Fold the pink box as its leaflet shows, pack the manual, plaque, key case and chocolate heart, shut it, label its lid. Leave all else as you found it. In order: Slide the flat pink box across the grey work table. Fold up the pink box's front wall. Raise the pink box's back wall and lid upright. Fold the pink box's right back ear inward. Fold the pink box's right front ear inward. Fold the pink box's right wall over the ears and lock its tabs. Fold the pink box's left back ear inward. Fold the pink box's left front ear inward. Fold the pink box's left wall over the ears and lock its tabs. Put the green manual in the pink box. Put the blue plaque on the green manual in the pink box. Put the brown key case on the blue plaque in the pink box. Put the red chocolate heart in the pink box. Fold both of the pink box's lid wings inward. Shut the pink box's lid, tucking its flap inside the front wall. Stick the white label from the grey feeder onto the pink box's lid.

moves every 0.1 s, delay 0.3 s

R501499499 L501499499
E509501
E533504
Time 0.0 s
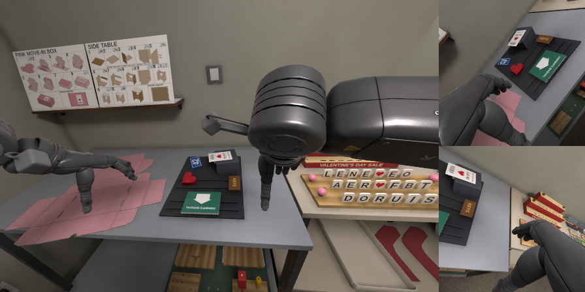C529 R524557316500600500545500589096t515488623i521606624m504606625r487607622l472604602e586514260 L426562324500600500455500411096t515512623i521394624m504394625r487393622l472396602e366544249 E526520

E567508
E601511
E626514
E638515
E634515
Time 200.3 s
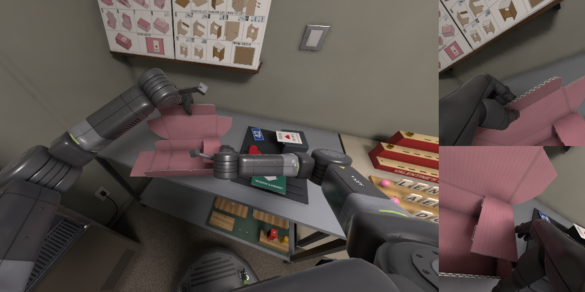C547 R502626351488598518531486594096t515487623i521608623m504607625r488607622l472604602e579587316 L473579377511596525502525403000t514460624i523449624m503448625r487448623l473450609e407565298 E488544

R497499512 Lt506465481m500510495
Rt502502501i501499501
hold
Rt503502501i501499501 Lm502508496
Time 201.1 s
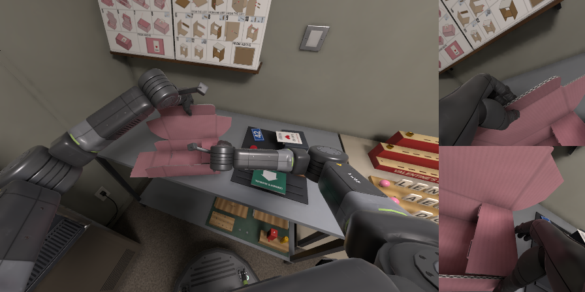C547 R500626357488598518529486595096t514487623i521607624m504607625r488607622l472604602e578585318 L473579378511596525502525403000t515460624i523448624m503448625r487448623l473451608e407565298 E488544

R496492499511487490500t502502501i501498501
R490493499508483490500
R485495499504480492500t500502501e500487506
R483499499499478493500t499502501
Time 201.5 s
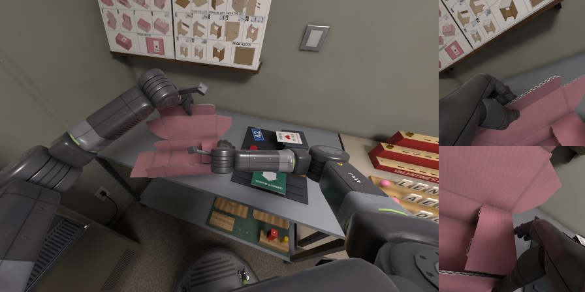C547 R501625358492596525521477595096t517487623i519605624m504607625r488607622l472604602e578584318 L472579378511596525502525403000t515460624i523448624m504448625r487449623l474451608e406565298 E488544

R485501499496478494500i504497501
R484502499493478495500t498500500m503498501
R484505497491479494500t499499500i500501500m505495502
R488504500491482494500t499499500i499502500m502497501 Lt506465481i496517491m501509496r502506497l499499500
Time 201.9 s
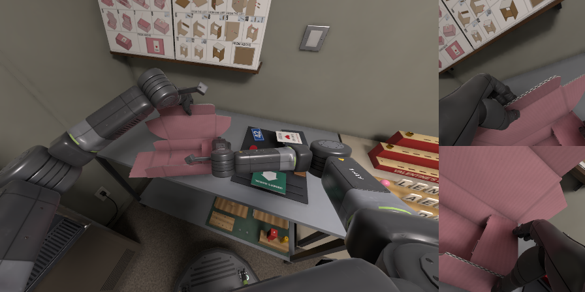C547 R497623359497596528495472596096t517489624i522605624m499609624r487607622l472604602e579579320 L472579378511596525502525403000t515460624i523449624m504448625r487449623l474451608e406565298 E488544

R493503498494488496500m503497501
R497503498m504495501
R500503498498498500500
Rm503493501
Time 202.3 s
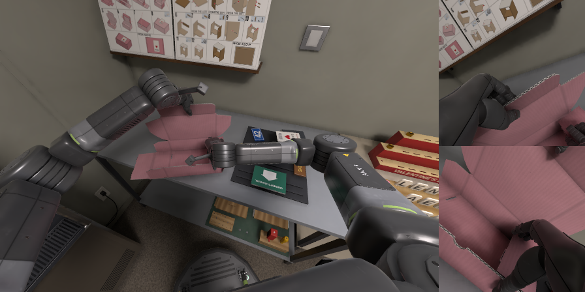C547 R492624358498598519471481594096t515487623i522606624m502609625r488607622l472604602e579576321 L473579378511596525502525403000t515460624i523448624m504448624r487449622l474451608e407565298 E488544

R500503498t501502501
R502501496497497502500m502493502
R506499493494492507500t501503501m501493502e523495492
R511497491493488511500m500493502e535492487
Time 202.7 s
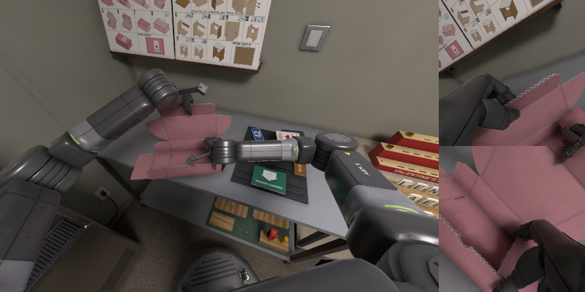C547 R491624358498598517466483592096t515487623i521604625m505609624r488607622l472604602e580575321 L473579378511596525502525403000t515460624i522448624m505448625r488449622l473450608e407565298 E488544

R513496490492486512500t500501500m500492501
R513496491493484510500t500499500m499494501
R513497492494481506500
R514498495496480503500m499498500
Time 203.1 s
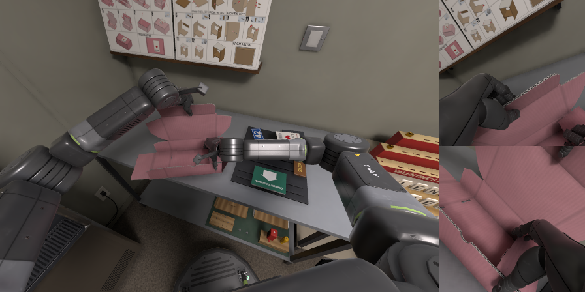C547 R493623356486598511457484589096t516489624i521604625m506606626r488607622l472604602e590573317 L473579378511596525502525403000t515460624i522448624m505448625r488449622l473450608e407565298 E488544

R513499497498479501500m499499500
R512500500500480499500m499500500
R510500505503480498500m499500500
R509500508504481497500m499500500
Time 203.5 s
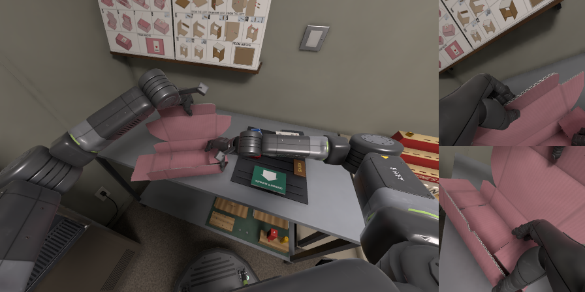C547 R497622353477597500437486576096t516488623i521604625m505603626r488607622l472604602e600567313 L473579378511596525502525403000t516460624i522448624m505448625r488449622l473450608e407565298 E488544

R508500510505480497500
R507500510506480497500m498501500
R506501511507481498500
R506500513508481498500m499501500
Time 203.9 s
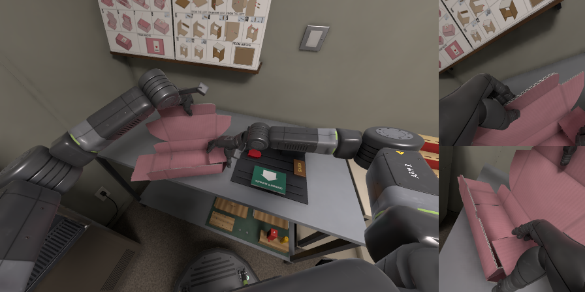C547 R501623355480598498419485556096t516488623i521604625m505604626r488607622l472604602e601562313 L473579378511596525502525403000t516460624i522448624m505448625r488449622l473450608e407565298 E488544

R505500515509481499500
R504500516509481499500m500501500
R504500516510481499500
R504500516510481499500
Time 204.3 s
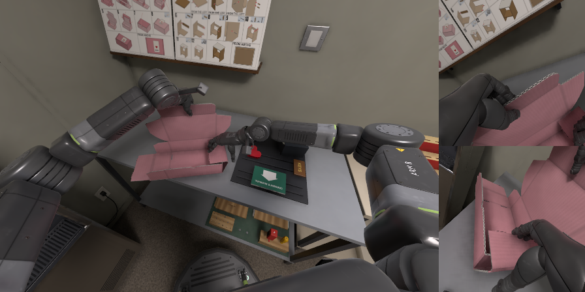C547 R504623361483599503407483531096t516488623i521604625m503605625r488607622l472604602e599563314 L473579378511596525502525403000t516460624i522448624m505448625r488449622l473450608e407565298 E488544

R504500516510481499500m501501500
R503499513508485499500m501500500e489504506
hold
Ri499501500
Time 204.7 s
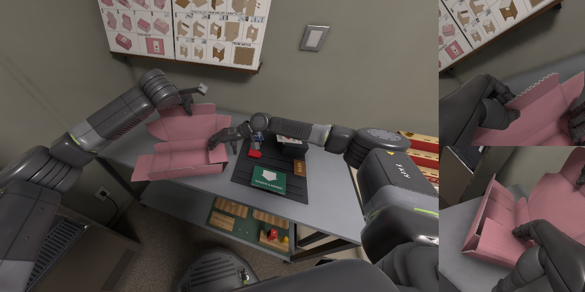C547 R506623368482598511402482504096t516488623i521605625m503606625r488607622l472604602e596568315 L473579377511596525502525403000t516460624i522448624m505448625r488449622l473450608e407565298 E488544

hold
Ri499501500
hold
hold
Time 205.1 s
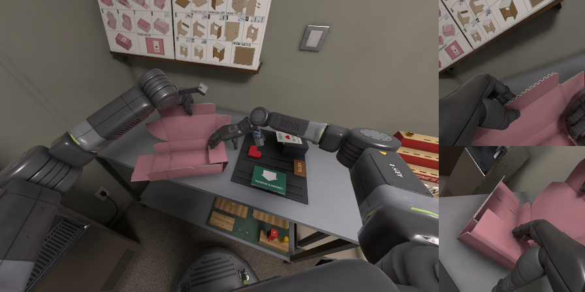C547 R507623370482597514402483493096t516488623i521606624m504606625r488607622l472604602e594567316 L473579377511596525502525403000t516460624i522448624m505448625r488449622l473450608e407565298 E488544

Rt502512501
Rt503520503
Rt504535503
Rt503536499
Rt504536496
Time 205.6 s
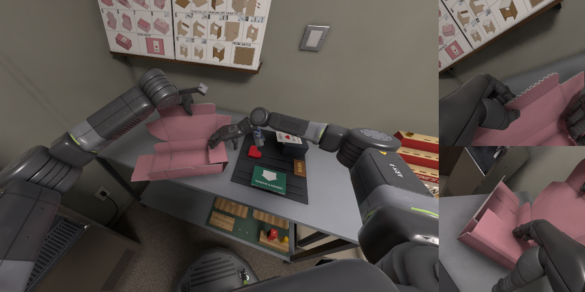C547 R506623370482597514402483494093t517498625i521606624m504606625r488607622l472604602e594567316 L473579377511596525502525403000t516460624i522448624m505448625r488449622l473450608e407565298 E488544

Rt504534492
Rt503525493
R499499499t504529487
Rt503529482
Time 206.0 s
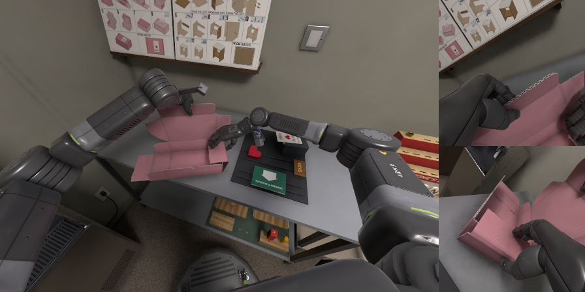C547 R507623370482597514402483494056t521535624i520606624m504606625r488607622l472604602e594567316 L473579377511596525502525403000t516460624i522448624m505448625r488449622l473450608e407565298 E488544

Rt503528480
Rt501519486
Rt499507494
Rt497492503
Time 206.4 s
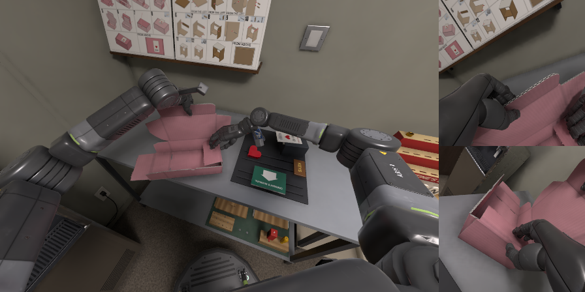C547 R507623370482597514402483494026t524566612i520606624m504606625r488607622l472604602e594567316 L472579377511596525502525403000t515460624i522448624m505448625r488449622l473450608e406565297 E488544

Rt499488506
Rt497487509 Lt506465481i497519490m500509495
R500499500501499496500t497489506
R500498500502498488500t497489506 L499501498
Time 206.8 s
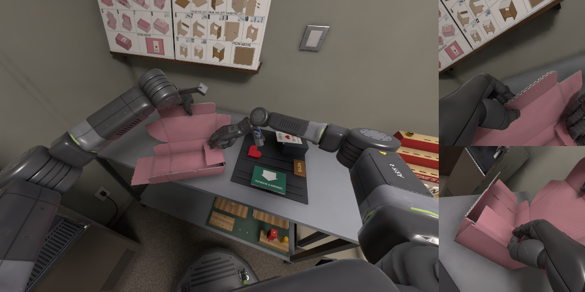C547 R506623370482597514402482494021t523570607i520605624m504606625r488607622l472604602e594567316 L473579377511596525502525403000t516460624i522447624m505448625r488450622l473450608e407565298 E488544

R500497501503498482500t497489506 L499501497
R499496501503498480500t498489506 L498501496
R500496501503498479500t498489506 L498501496
R500497501503498479500t498489505 L498501496
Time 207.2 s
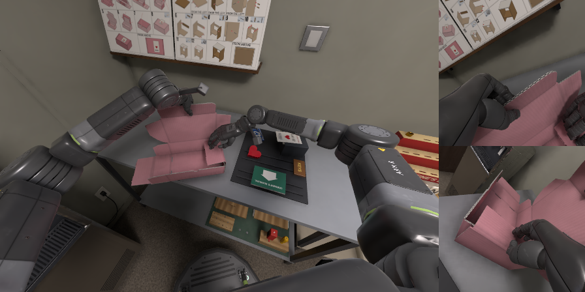C547 R506622370490598515401491492025t521565609i520605624m504606625r488607622l472604602e593565318 L473579377511596525502525403000t516460624i521447624m504448624r488450622l473450608e406565298 E488544

R501496501503498478500t498489505e474478512 L498501496
R501497501503498479500t498489505e473479511
R502498501503498482500t499488505 L498501497
R502498500t500496502m500497501
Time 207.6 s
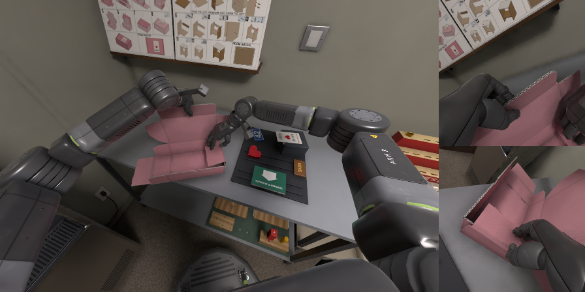C547 R506620371518596519403521488033t518559612i520606624m504608625r488607622l472604602e583555324 L473579376512596525502525403000t516460624i521447624m504448624r488450622l473450608e406565297 E488544

Rt503506498m500496500
Rt507509498m500495501
hold
Rt501485507m500497501
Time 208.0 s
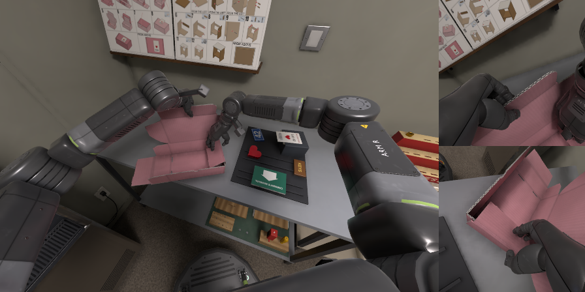C547 R507619371532592522407535487043t518550617i520607624m504609625r488607622l472604602e577551326 L474579375512596525502525403000t516460624i521447624m504448624r488450622l473450608e406565297 E488544

Rt498473509
Rt497474508
Rt498476504
Rt499485501
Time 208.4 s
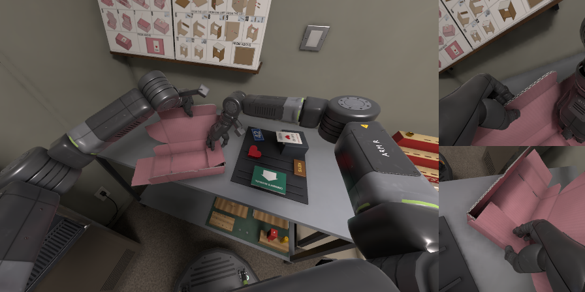C547 R507619371532592522407535487049t522544621i520607624m504608625r488607622l472604602e577551326 L474579375511596525502525403000t516460624i521447624m504448624r488450622l473450608e406565297 E488544

Rt499490500 Lt505465481r500504498
hold
hold
hold
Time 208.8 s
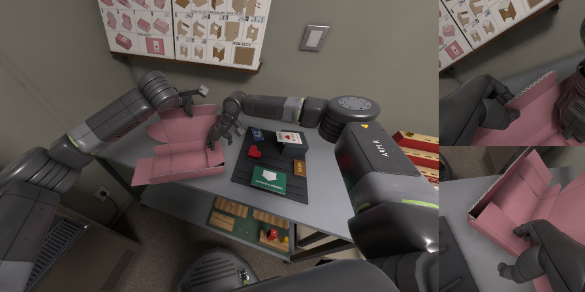C547 R507619371532592522407535487071t520522625i520607624m504608625r488607622l472604602e577551326 L474579375511596525502525403000t516460624i521447624m504448624r488450622l473450608e406565297 E488544

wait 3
R500508500500498506500
R498516500500496513500
R499522499500496516500m501499500
R500524499500498515500i500502499m501500500
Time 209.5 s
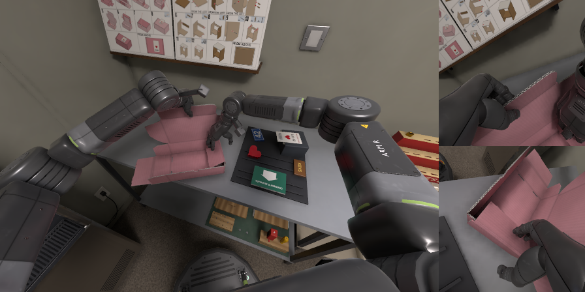C547 R506619371529593522407533487072t520519624i520606624m504607625r488607622l472604602e578552326 L474579375512596525502525403000t516460624i521447624m504448624r487451621l473450608e406565297 E488544

R502526499500499512500
R503528499500500511500i501500500
R505530499500500509500
R506532499500500507500m500498501
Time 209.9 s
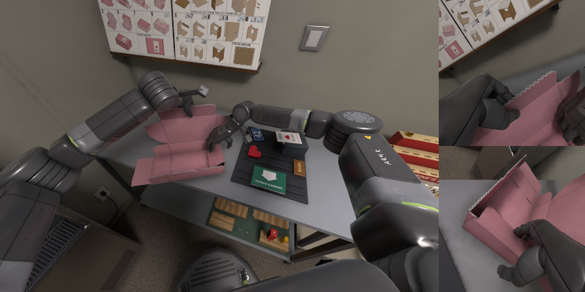C547 R504626372507597523402511483073t520519624i519607623m504607625r488607622l472604602e584561323 L473579375511596525502525403000t515460624i521447624m504448624r487451621l473450608e406566297 E488544

R506527499
R505522499500500497500 Lt504465481
Ri503494503m501495502e495499503
hold
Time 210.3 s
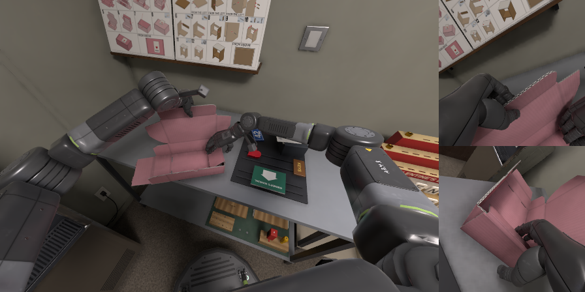C547 R504632372491597524402495483078t520519624i517613621m503611623r488607621l472604602e588570320 L473579376511596525502525403000t515460624i521447624m504448624r487451621l473450608e406566298 E488544

hold
hold
R504508499
R503500499498500492500
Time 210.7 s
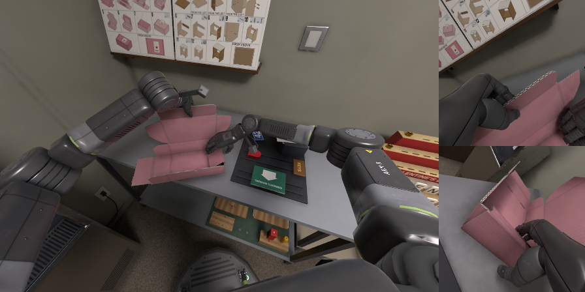C547 R504632372490596525402494483079t520519624i517614621m503612623r487608621l472604602e589569319 L473579376511596525502525403000t515460624i521447624m504448624r487451621l473450608e406566298 E488544

R501492499
R500487499498500494500
R500488499
L498500498500499500500
hold
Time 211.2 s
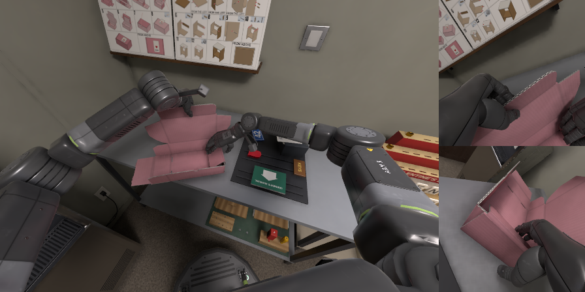C547 R504630371494597523401498483077t520519624i519612622m503611624r488607622l472604602e588566320 L473579375512596525502525403000t515460624i521447624m504448624r487451621l473450608e406565297 E488544

R500499499
hold
Rt499487500
Rt498484501
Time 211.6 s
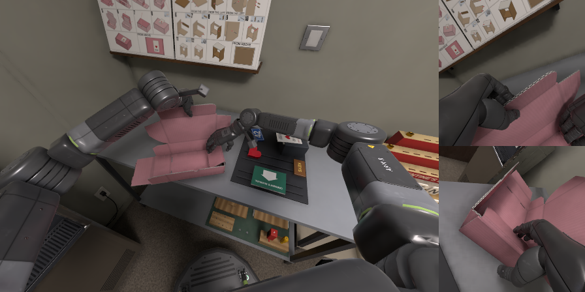C547 R504628371496597522401500483074t520519624i520609623m504608625r488607622l472604602e588565320 L473579375511596525503525403000t515460624i521447624m504448624r487450622l473450608e406565297 E488544

Rt497483501
Rt498487500
Rt498488499
Rt498487498
hold
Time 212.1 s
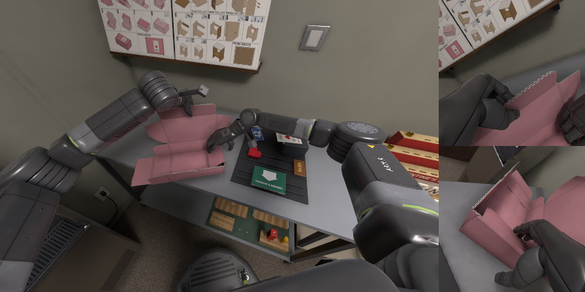C547 R504628371496597522401500483091t517503625i520609623m504608625r488607622l472604602e588565320 L473579375511596525503525403000t515460624i521447624m504448624r487450622l473450608e406565297 E488544

hold
hold
Lt503465481r501503499
hold
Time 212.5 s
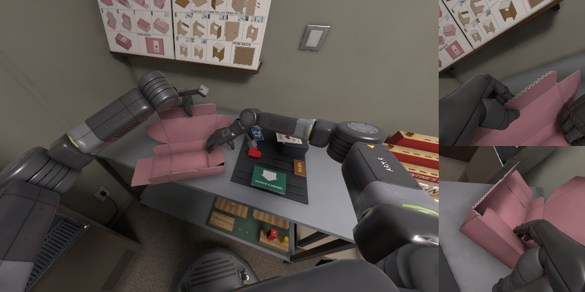C547 R504628371496597522401500483096t515490624i520609623m504608625r488607622l472604602e588565320 L473579375511596525503525403000t515460624i521447624m504448624r487450622l473450608e406565297 E488544

hold
R499500491500507500500
R499500483500515501500
R498500477501520502500e517487494
R497499476501520502500
R496500477500520502500i501499500
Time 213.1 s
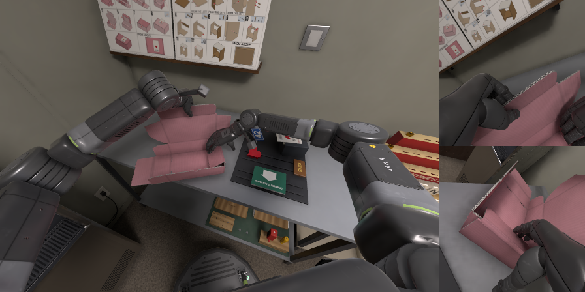C547 R504628368498598522400500492096t515488623i520608623m504608625r488607622l472604602e590564319 L473579375511596525503525403000t515460624i521447624m504448624r488450622l473450608e406565297 E488544

R496500479500520502500 L498501499
R495500480500520501500
R494500481501520501500
R494500481502521501500
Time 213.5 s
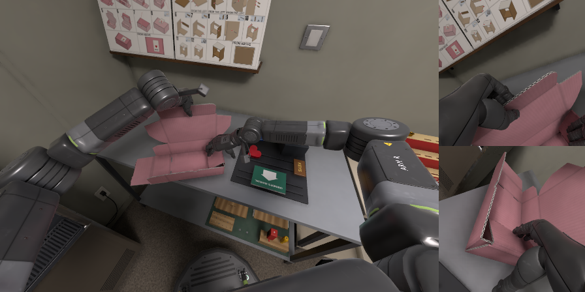C547 R503628360501597523402497520096t515488623i520605624m504607625r488607622l472604602e595560317 L473579375511596525503525403000t515460624i521447624m504448624r487450622l473450608e406565297 E488544

R494500482502521501500
R492500485502520501500
R491500488502520501500
R490500491503520500500e479514507
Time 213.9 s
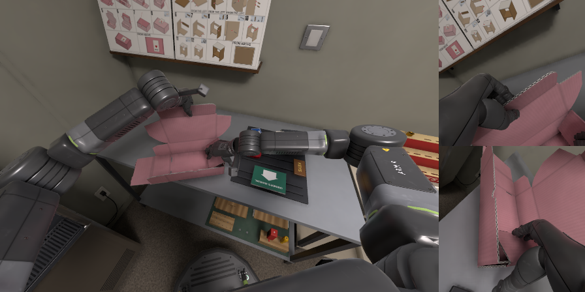C547 R502628354506597524410495543096t515488623i521603625m504607625r488607622l472604602e596564316 L473579375511596525503525403000t515460624i521447624m504448624r487450622l473450608e406565297 E488544

R489500492503521499500
R488500494502520498500
R487500495502520498500
R486501498502520497500
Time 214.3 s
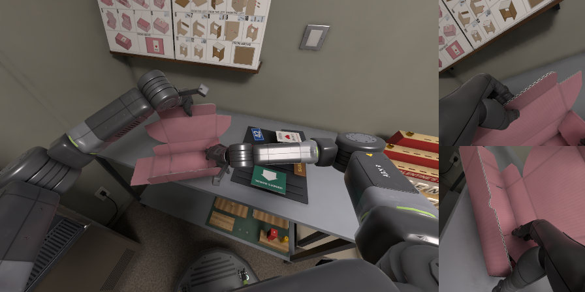C547 R498629349512596525427492568096t515488623i521603625m504607625r488607621l472604602e588573318 L473579375511596525503525403000t515460624i521447624m504448624r487450622l473450608e406565297 E488544

R485501501502519497500
R488500506502513498500
R493499510501506499500
R496499512500503499500
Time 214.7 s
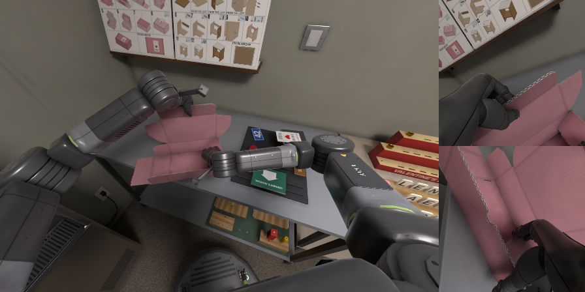C547 R493629349521595522448492585096t515488623i521603625m504607625r488607622l472604602e575578321 L473579375511596525503525403000t515460624i521447624m504448624r487450622l473450608e406565297 E488544

R496499513499502499500
R495499513e493495503
R495499512499501500500
R497499508t500502501
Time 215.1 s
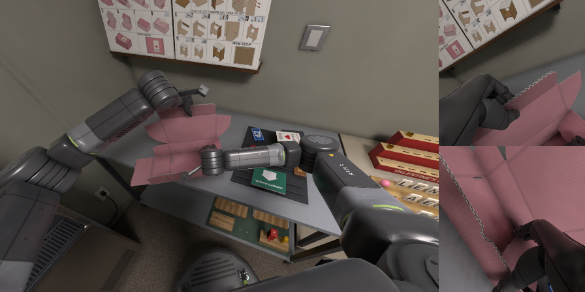C547 R491629353524595521454492588096t515487623i521603625m504607625r488607622l472604602e570579323 L473579375511596525503525403000t515460624i521447624m504448624r487450622l473450608e406565297 E488544

Rt500504501
Rt501506502
Rt501508502
Rt501508502
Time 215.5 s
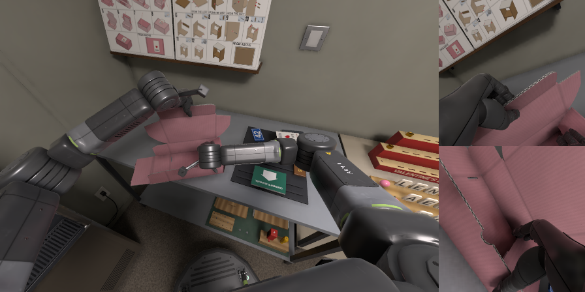C547 R490629357524595520454493589096t514486622i521603625m504607625r488607622l472604602e569577323 L473579375511596525503525403000t515460624i521447624m504448624r487450622l473450608e406565297 E488544

R501501501500501500500
R501503503499501501500t500502500
R503504505498502502500
R506506505496503504500
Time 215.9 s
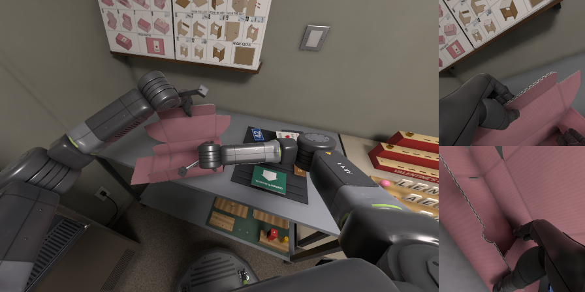C547 R490630357524595520455493589096t515493624i521603625m504607625r488607622l472604602e569578323 L473579375511596525503525403000t515460624i521447624m504448624r487450622l473450608e406566297 E488544

R508507503494503507500
R509509501492503511500
R508508501492502511500
Ri500501500
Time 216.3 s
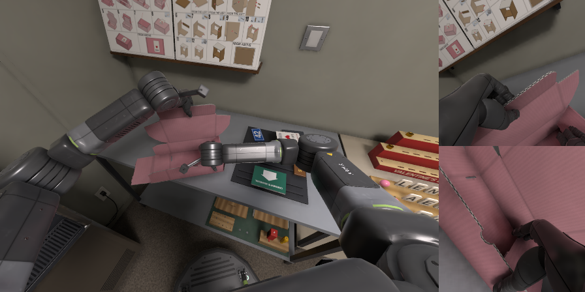C547 R491631358519597515457494590096t516493624i521603625m504607625r489609621l472604602e571579322 L473579375511596525503525403000t515460624i521447624m504448624r488450622l473450608e406566297 E488544

hold
R501501499
hold
R502501499499500499500t499501500
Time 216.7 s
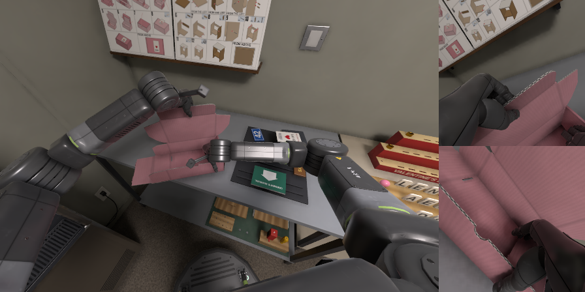C547 R492633358510599509459496591096t516493624i521603625m504606625r488609621l472605602e576580320 L473579375511596525503525403000t515460624i521447624m504448624r488450622l473450608e406566297 E488544

R505499497497496494500 L500500500
R509497495496491489500 L499501501
R512494494495488486500 L499501502
R513493495495487486500 L499502502
R512494498495486487500e501483505
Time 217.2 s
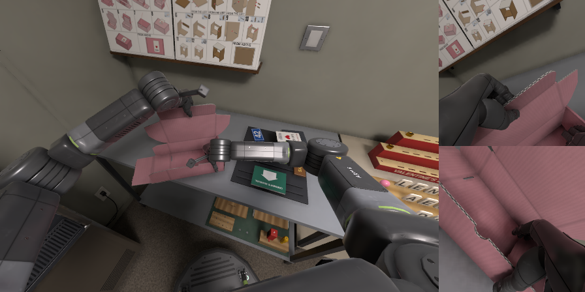C547 R493633358515599507456500590096t515494624i521604625m504606625r488609621l472605602e576578321 L473579376511596525503525403000t515460624i521447624m504448624r488450622l473450608e406565297 E488544

R512495500495484489500e504483504
R511495501495483491500
R512495501496483492500
R511495503497483493500
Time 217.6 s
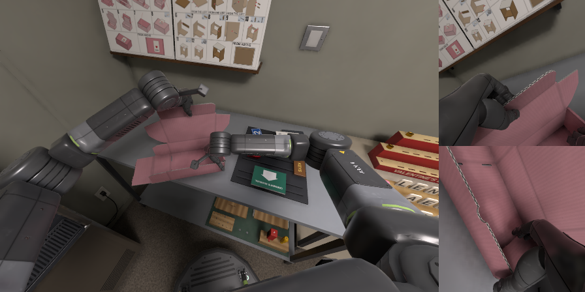C547 R499631356531595505441515579096t515494624i521604625m504606625r489609621l472605602e576572323 L473579377511596525503525403000t515460624i521447624m504448624r488450622l473450608e406566297 E488544

R511496506498482495500
R509497508498481497500
R510498510499481499500
R509498512499480500500
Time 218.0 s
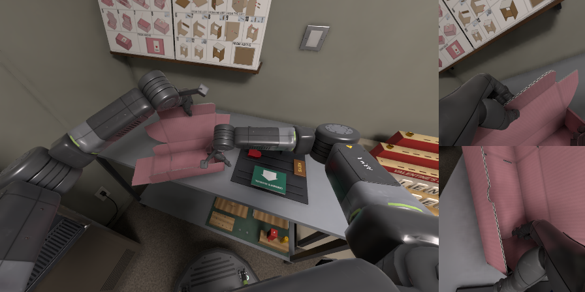C547 R503630357539592508428525564096t515494624i521604625m504606625r489610621l472605602e578569323 L473579376511596525503525403000t515460624i521447624m504448624r488451622l473450608e406565297 E488544

R509499512500481501500
R508499513499481502500
R507500513498481503500
R505500515498480503500
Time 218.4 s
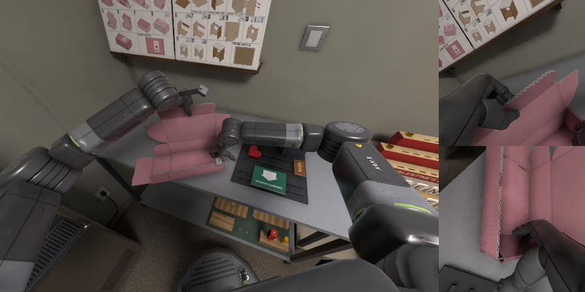C547 R507629362538591518413529539096t515494624i521604625m504606625r489608621l472605602e584566322 L473579377511596525503525403000t515460624i521447624m504448624r488450622l473450608e406566297 E488544

R504500515498481504500e503498499
R503500515498481505500
R503500515497481505500
R503501515497481504500
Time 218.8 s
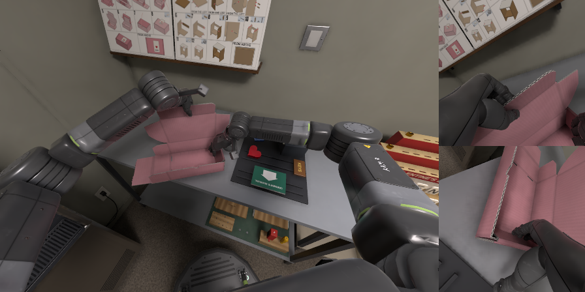C547 R509629367529593525404526513096t515494624i521604625m504607625r488607621l472605602e587566321 L473579377511596525503525403000t515460624i521447624m504448624r488450622l473450608e406565297 E488544

R503501515498482504500
R502500510499488503500
hold
hold
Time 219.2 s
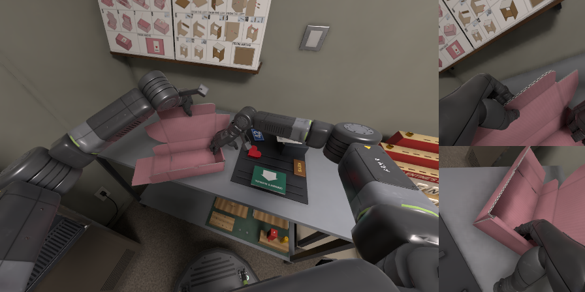C547 R509630373516595526403520487096t515494624i521606624m504607625r488607622l472605602e585568321 L473579377511596525503525403000t515460624i521447624m504448624r488450622l473450608e406566297 E488544

hold
R497501499500500501500t500507500i499500500m500494500r500494500l500496502
R495503499500500502500t500513500i499500500m500489500r500489500l500492505
R494504499500500503500t500513500i500499500m500488500r500488500
